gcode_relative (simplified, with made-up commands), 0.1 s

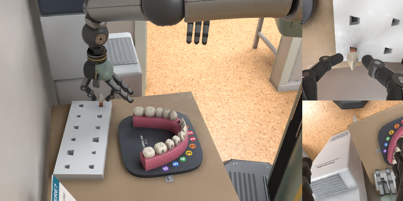R 336 -2 271, 0 0 -100, 0 100 0, 126, tips 0 -75 145, 23 74 147, 0 74 147, -23 74 147. L 630 130 63, 1 -1 -100, 100 9 1, 28, tips 0 24 144, 23 -100 131, 0 -22 146, -23 -98 134. Camera 364 1017 790, 9 -77 -63, -99 -12 2

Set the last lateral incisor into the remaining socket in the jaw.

T2 G91 G1 X-0.6 Y0.4 Z1.1 A0.0 B0.0 C0.0 S28.6
